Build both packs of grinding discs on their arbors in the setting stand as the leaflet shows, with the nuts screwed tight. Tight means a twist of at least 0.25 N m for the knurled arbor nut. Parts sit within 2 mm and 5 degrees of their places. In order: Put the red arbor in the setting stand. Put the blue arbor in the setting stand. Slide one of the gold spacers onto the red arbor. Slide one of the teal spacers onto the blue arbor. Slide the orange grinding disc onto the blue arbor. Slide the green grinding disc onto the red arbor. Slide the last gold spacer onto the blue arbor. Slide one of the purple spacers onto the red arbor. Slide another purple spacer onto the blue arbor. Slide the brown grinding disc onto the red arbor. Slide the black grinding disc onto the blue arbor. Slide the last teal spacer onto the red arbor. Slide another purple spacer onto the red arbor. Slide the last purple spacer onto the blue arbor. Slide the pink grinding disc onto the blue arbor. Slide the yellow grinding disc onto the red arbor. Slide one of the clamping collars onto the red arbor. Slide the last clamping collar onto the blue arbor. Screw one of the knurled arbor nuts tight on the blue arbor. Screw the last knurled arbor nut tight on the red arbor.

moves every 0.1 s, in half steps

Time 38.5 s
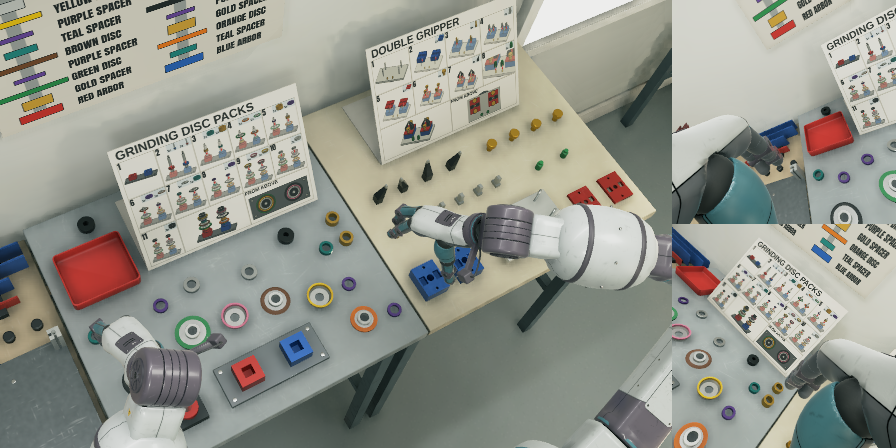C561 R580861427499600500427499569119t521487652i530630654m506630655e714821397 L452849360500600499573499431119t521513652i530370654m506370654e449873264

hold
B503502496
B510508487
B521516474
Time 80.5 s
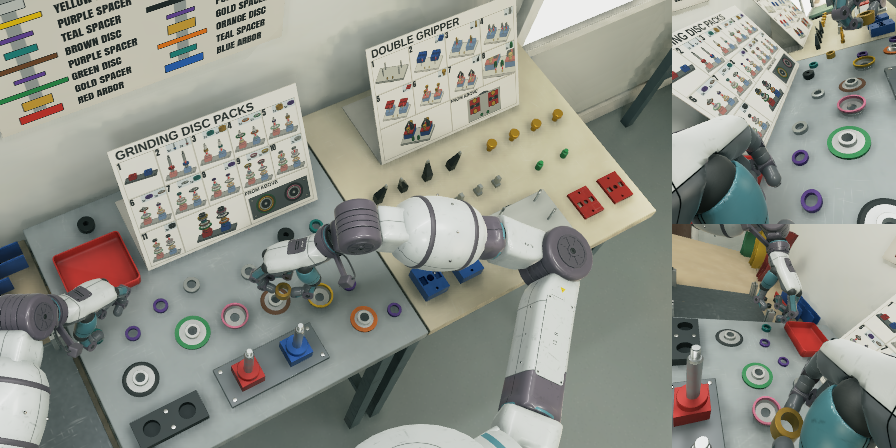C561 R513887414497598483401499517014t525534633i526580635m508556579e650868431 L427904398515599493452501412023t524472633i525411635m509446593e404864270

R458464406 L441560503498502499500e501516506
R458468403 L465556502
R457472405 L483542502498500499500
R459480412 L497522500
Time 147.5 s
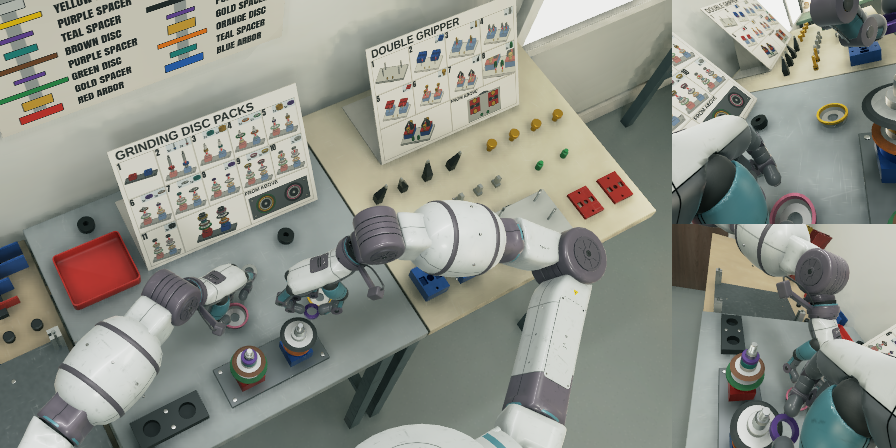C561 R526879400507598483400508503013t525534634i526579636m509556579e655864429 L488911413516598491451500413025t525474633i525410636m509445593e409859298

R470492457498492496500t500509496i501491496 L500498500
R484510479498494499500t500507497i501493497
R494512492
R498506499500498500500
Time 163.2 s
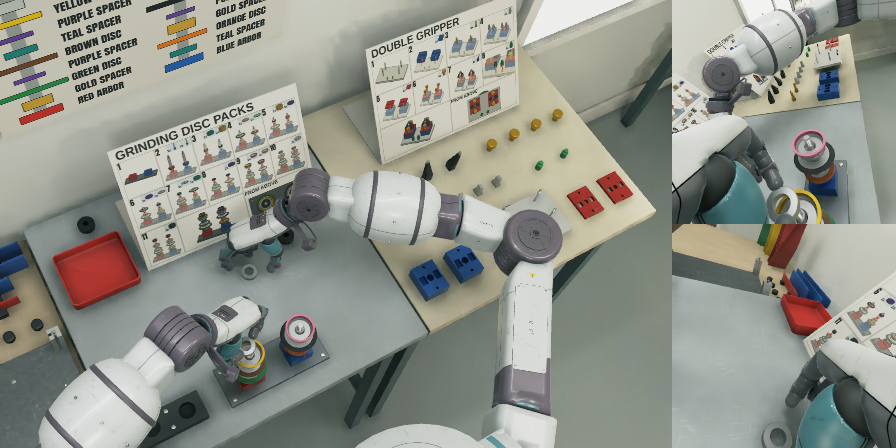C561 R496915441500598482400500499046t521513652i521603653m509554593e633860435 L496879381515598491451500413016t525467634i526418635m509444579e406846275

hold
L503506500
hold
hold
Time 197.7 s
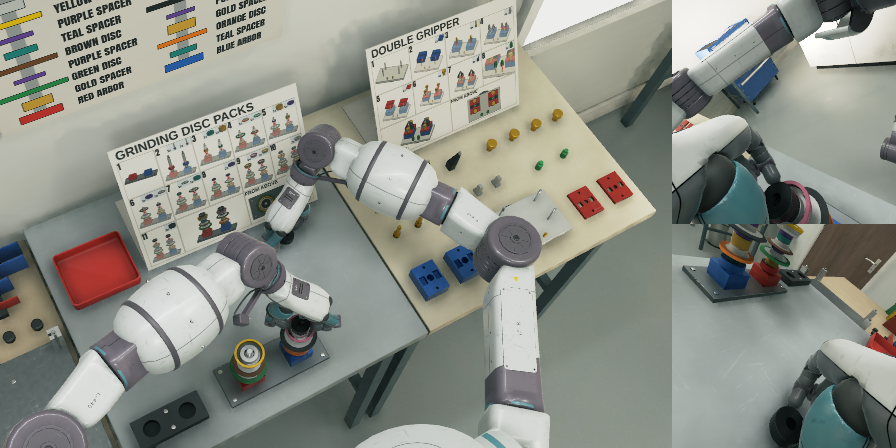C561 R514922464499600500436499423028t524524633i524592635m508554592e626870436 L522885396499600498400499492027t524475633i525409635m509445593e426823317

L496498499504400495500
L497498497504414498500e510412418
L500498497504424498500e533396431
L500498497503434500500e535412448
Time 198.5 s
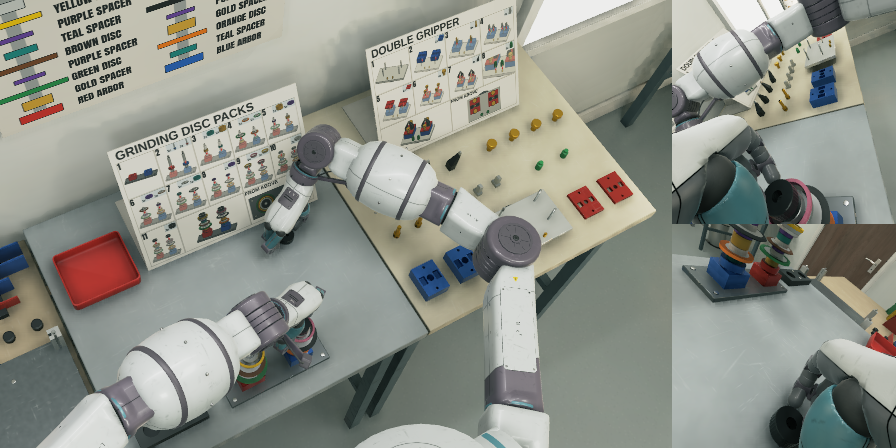C561 R514922464499600500436499423028t524524633i524592635m508554592e626870436 L520885396502600498453499412027t524475633i525409635m509445593e430799296

L501498498502440501500e508492506
L501498498502438501500e512494517
L501498498502434501500e509506530
L501500498502424501500e508522556
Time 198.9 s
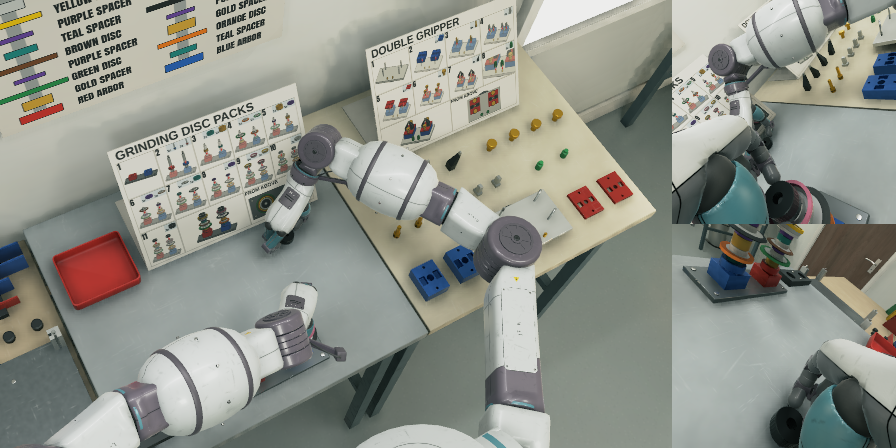C561 R514922464499600500436499423028t524524633i524592635m508554592e626870436 L521885395502600499498499400027t524475633i525409635m509445593e431799299

L500500500500412503500e514536584
L503500500500402503500e526544610
L504500498500396503500e553524616
L504500498499390504500
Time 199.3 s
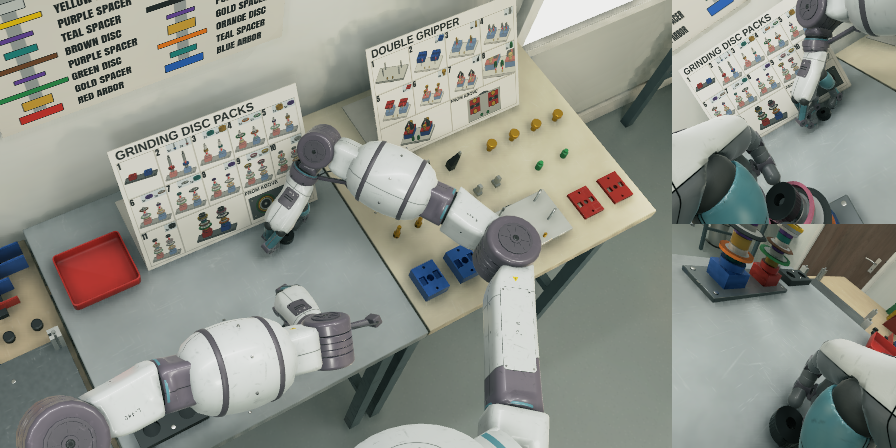C561 R514922464499600500436499423028t524524633i524592635m508554592e626870436 L520885394503600499563498423027t524475633i525409635m509445593e435806318

L506500499499388504500e603456592
L507500498496386505500
L504500498496386505500e597468572
L501500498496414505500
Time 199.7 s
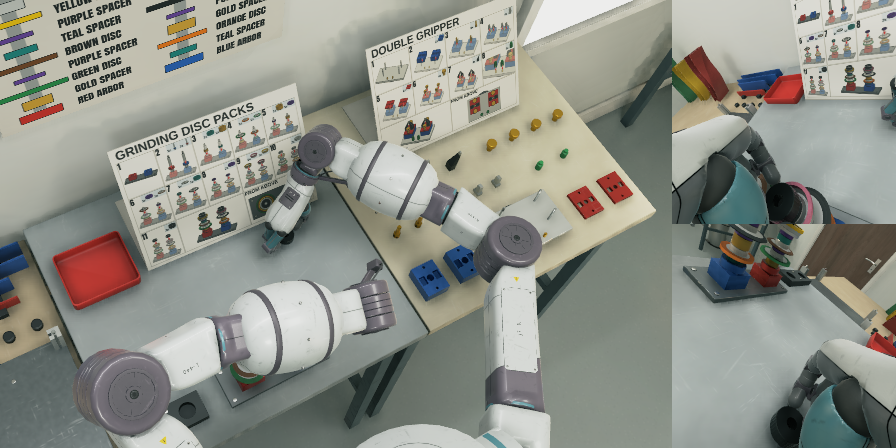C561 R514922464499600500436499423028t524524633i524592635m508554592e626870436 L521885394502600500600498492027t524475633i525409635m509445593e454800334

L502500501499458504500
hold
L500498497
hold
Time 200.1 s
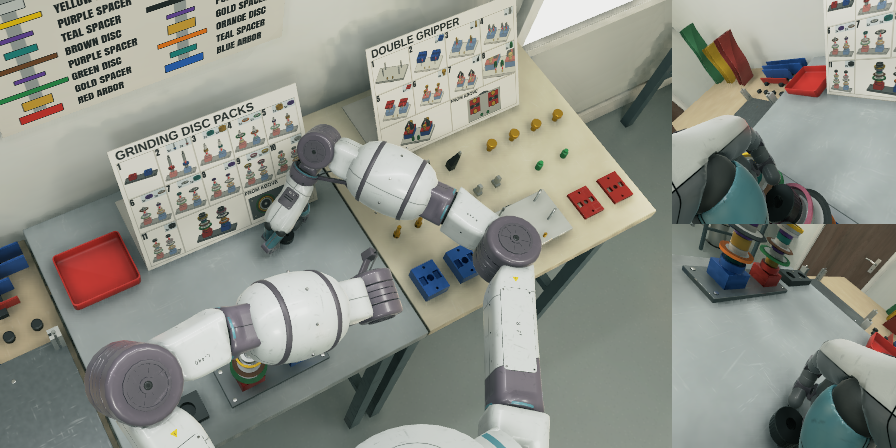C561 R514922464499600500436499423028t524524633i524592635m508554592e626870436 L521885394501600500600499502027t524475633i525409635m509445593e458799337

hold
L502502501
L504500501
hold
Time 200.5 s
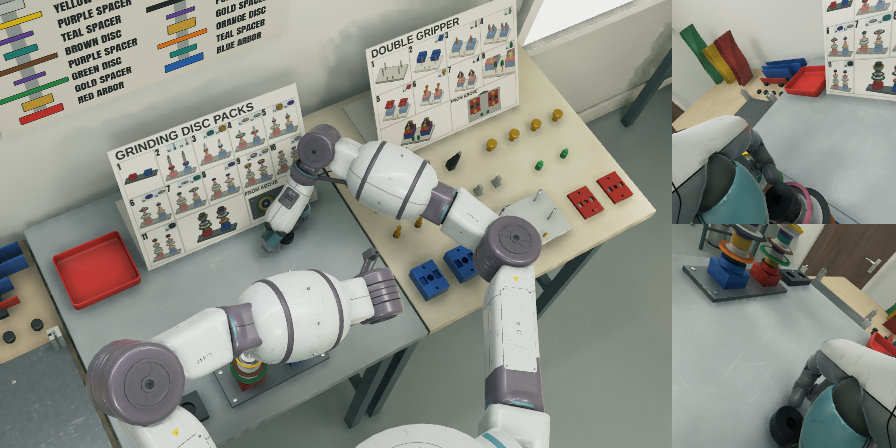C561 R514922464499600500436499423028t524524633i524592635m508554592e626870436 L522885394501600500600499502027t524475633i525409635m509445593e459798337

hold
hold
Lt500497500i500503500
L500502500500502500500t500495500i500505500
Lt500495500
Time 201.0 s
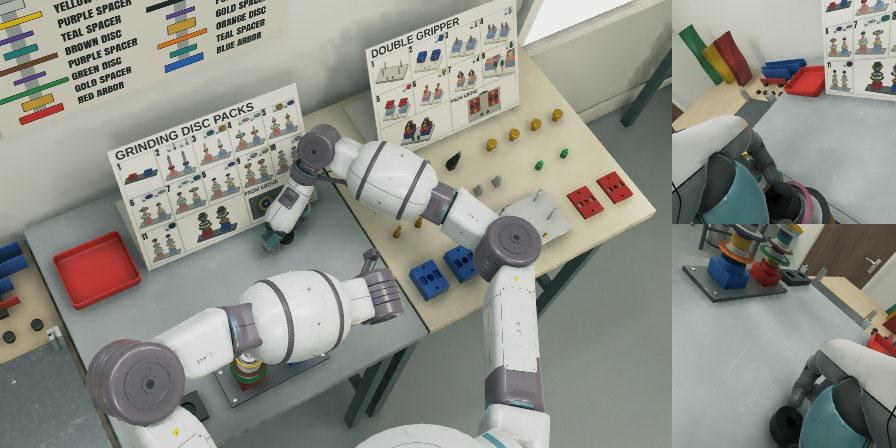C561 R514922464499600500436499423028t524524633i524592635m508554592e626870436 L522885394501600500600499501022t524471633i525413635m509445593e459798337

Li501505500
Lt500498500i501505500
Lt500503500i500501500
L500500500t501496498i501506497m500500498
L500500500500508500500t501489496i502512495m500501496
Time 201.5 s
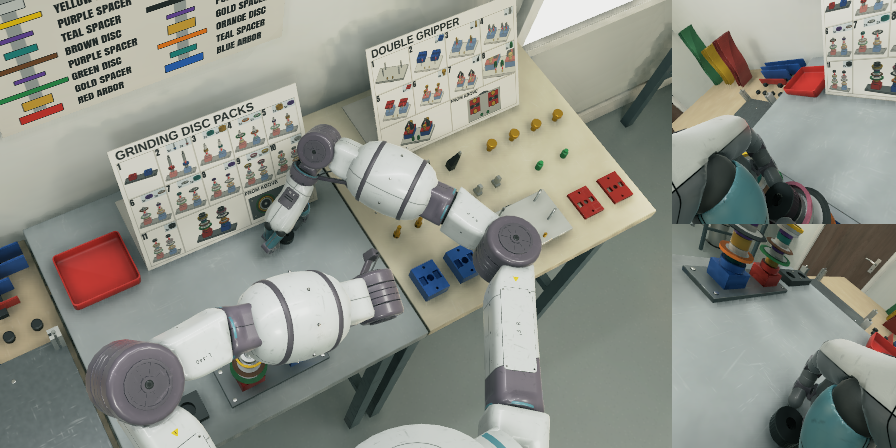C561 R514922464499600500436499423028t524524633i524592635m508554592e626870436 L522885394501600500600499501020t524470633i525415635m509445592e459799337

L499500502500546500500t502483494i503517492
L499498502500586500500t501485495i503516493m500500496e440514456
L496498499500610500500t501484494i503517493m500500496
L496498499501616498500t501484495m500500496e400542423
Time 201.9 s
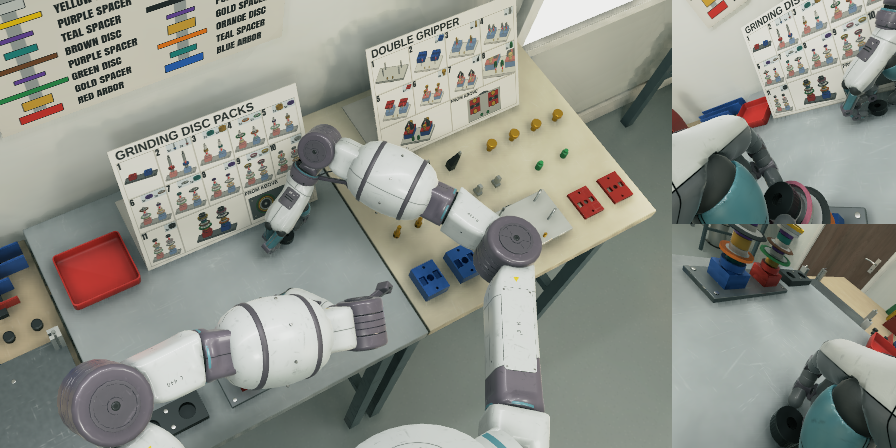C561 R514922464499600500436499423028t524524633i524592635m508554592e626870436 L522886394500600498582499443016t524468633i526417634m509446586e449802330

L496498502501614498500m500500496
L497496503503612497500m500500496e396568412
L497498503503606497500
L499498502503598497500t502484494m500500496e419576426
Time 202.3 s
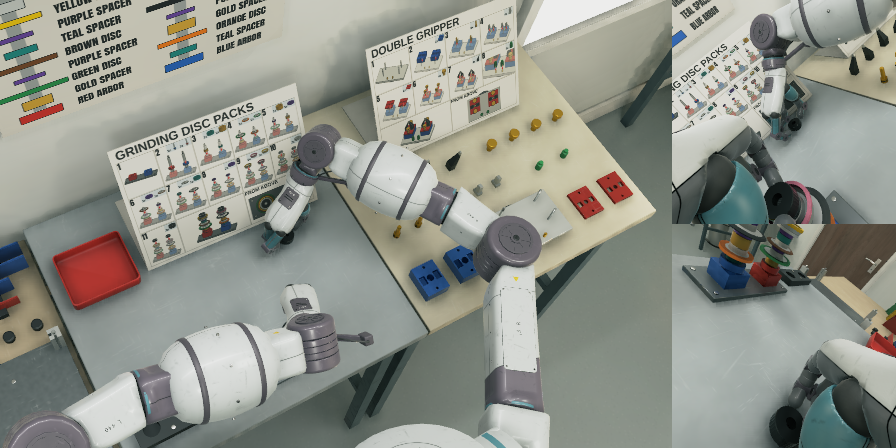C561 R514922464499600500436499423028t524524633i524592635m508554592e626870436 L521885395500600498527498404016t524468633i526417635m509446582e429814314

L499498502503592497500
L500498503501584496500e451562452
L499498504501580496500m500498499
L500498503500578497500
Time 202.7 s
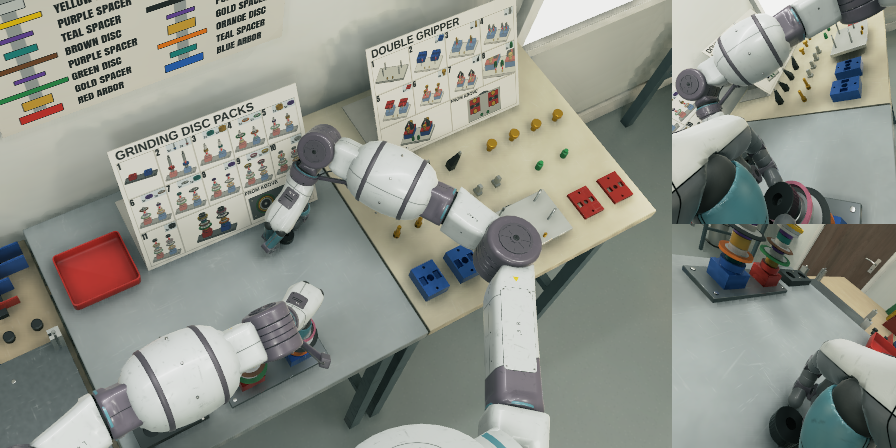C561 R514922464499600500436499423028t524524633i524592635m508554592e626870436 L521885395500600499459499409016t524468633i526417635m509445579e419827305

L500498503500578497500
L502498504500578497500e487558513
L502498504500578497500
L503498503500582497500
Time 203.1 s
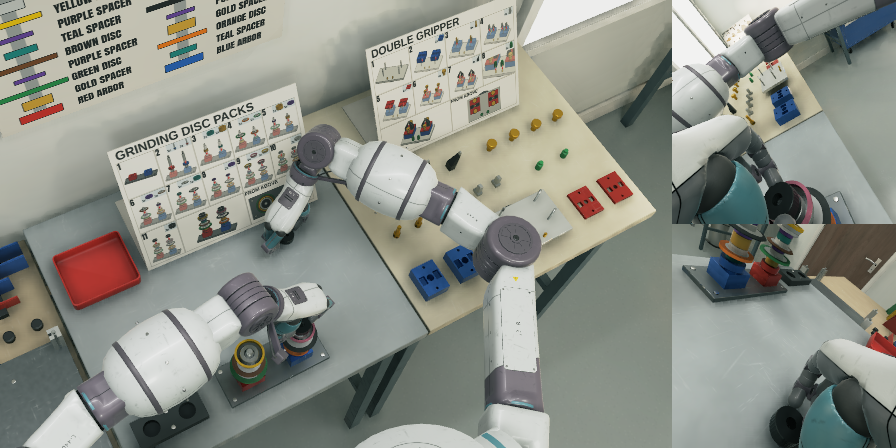C561 R514922464499600500436499423028t524524633i524592635m508554592e626870436 L522885396500600500417500444017t524468633i526417635m509444579e416839307

L504498501498586499500
L504500501498594499500e527560577
L504500501497604500500e543548592
L506500499497610500500
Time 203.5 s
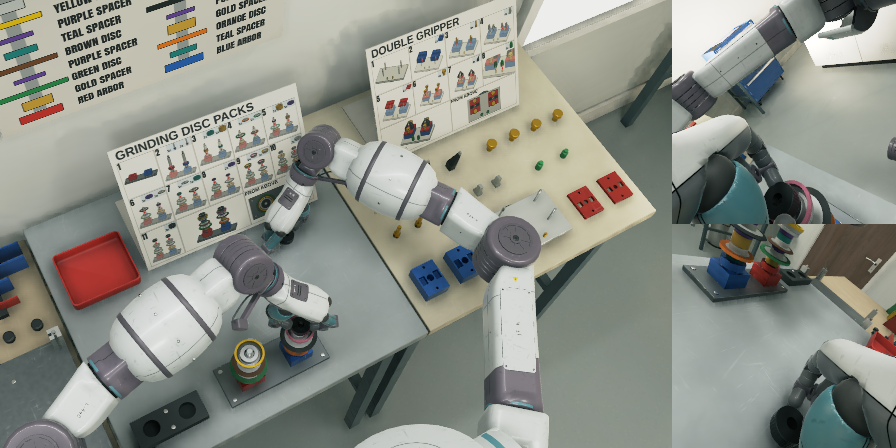C561 R514922464499600500436499423028t524524633i524592635m508554592e626870436 L522885396501600501401501511017t524468633i526417635m509444579e420852322

L506498499497614500500e567526604
L505498497496618502500
L505498497497618503500e584508603
L505500497499618504500e581468584
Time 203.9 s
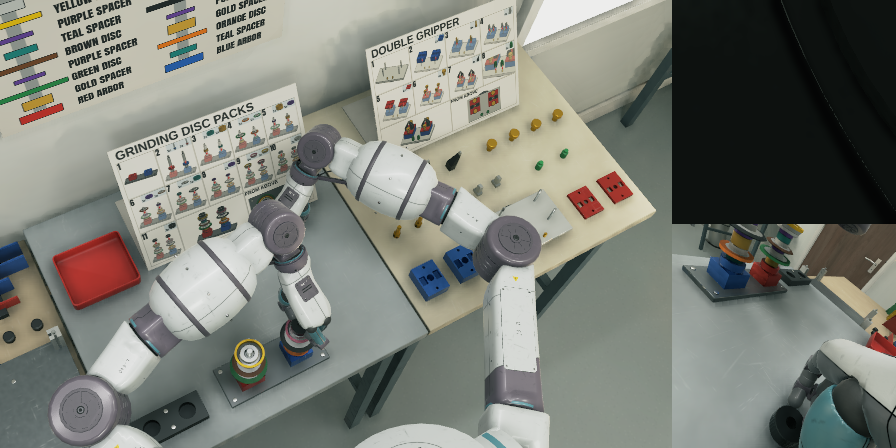C561 R514922464499600500436499423028t524524633i524592635m508554592e626870436 L523886396503600500441501581017t524468633i526417635m509444579e434857342

L503498497499618504500e575404559
L501498496499612504500e570370537
L499498494499604504500e567360519
L498498496500602503500e567356503
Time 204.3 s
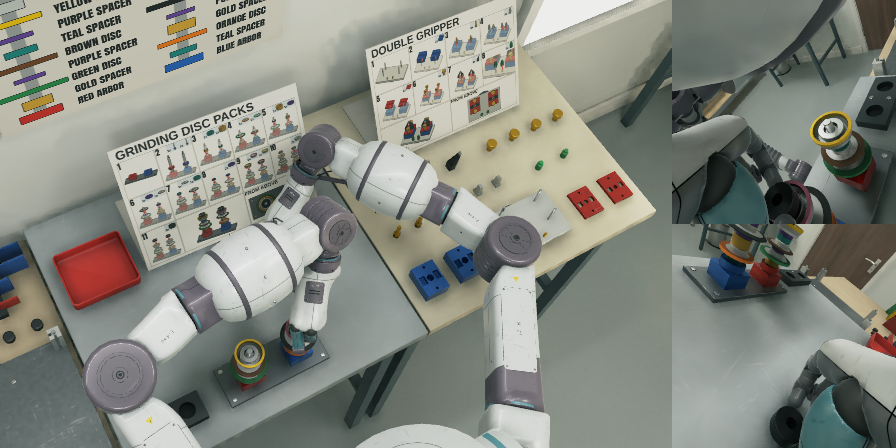C561 R514922464499600500436499423028t524524633i524592635m508554592e626870436 L523885395502600499515500599017t524468633i526417635m509444579e448836350

L498498496500602503500e566362492
L498498496502598504500e554390488
L497498497502564504500e530436489
L498498499500526503500
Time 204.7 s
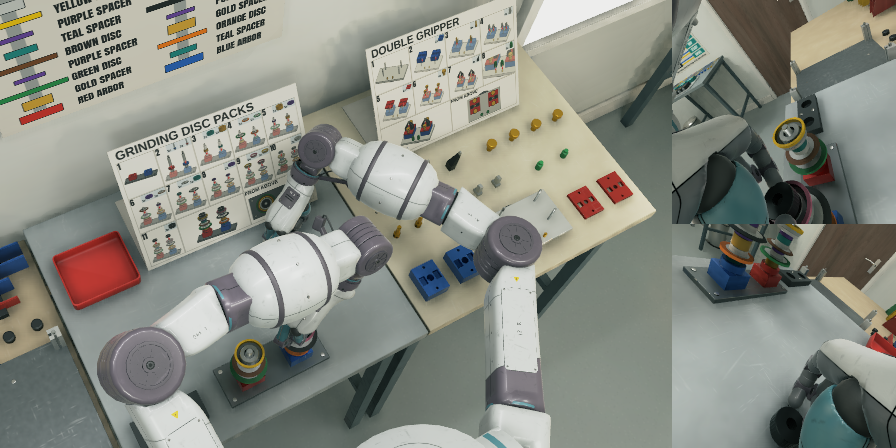C561 R514922464499600500436499423028t524524633i524592635m508554592e626870436 L523885394501600499565500576017t525468633i526417635m509444579e458815348

hold
hold
hold
hold
